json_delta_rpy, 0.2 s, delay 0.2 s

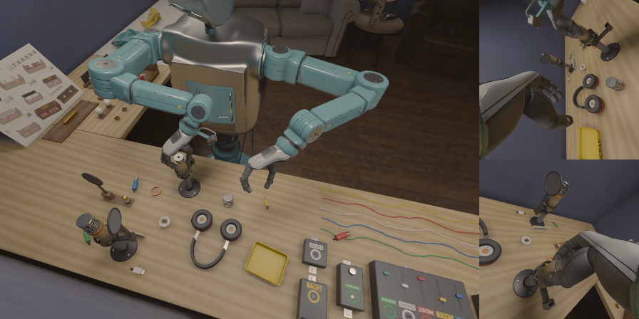R 447 -8 189, 1 1 -100, 62 -79 0, 29, tips 17 24 124, 22 65 125, 4 71 126. L 488 269 231, 39 2 -92, -44 88 -17, 42, tips 15 -18 125, 21 -75 126, 4 -76 125. Base. Camera 834 302 823, -58 -15 -80, -26 97 0

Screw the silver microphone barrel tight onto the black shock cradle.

{"right": {"rotation": {"roll": 0.0, "pitch": 0.0, "yaw": -1.8}, "grip": 0.11, "thumb": {"thumb_x": -1.5, "thumb_y": -0.7, "thumb_z": 0.9}, "middle": {"middle_x": 0.1, "middle_y": -1.3, "middle_z": -0.2}}}
